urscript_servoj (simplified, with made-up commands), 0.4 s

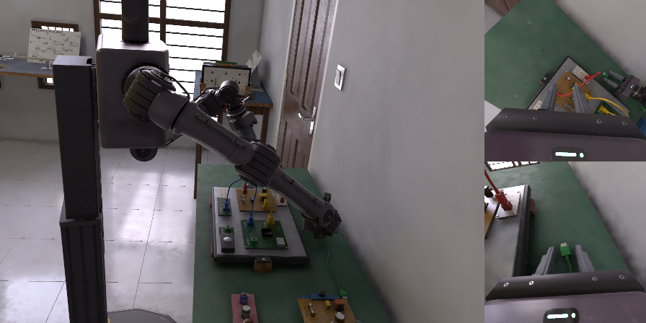R joints 62 23 -110 38 -5 41 -119, 647 -100 16, 26 76 -59, 94 -33 0, 39. L joints 0 -2 -9 130 -16 -102 46, 472 148 242, 47 -4 -88, 34 -91 23, 30. Torso joints 831. Base. Camera -9 -1171 768, 30 87 -40, 95 -29 9
right: servoj([1.0823, 0.3934, -1.9145, 0.6667, -0.0921, 0.7196, -2.0733])
right: rq_move(166)
left: servoj([-0.0047, -0.0275, -0.1512, 2.2741, -0.2717, -1.7841, 0.8083])
left: rq_move(187)
set_torso([0.831])
set_base([0.000, 0.000, 0.0000])

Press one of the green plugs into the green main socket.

right: servoj([1.0810, 0.3885, -1.9143, 0.6572, -0.0922, 0.7250, -2.0725])
right: rq_move(255)
set_base([0.000, 0.000, -0.0002])
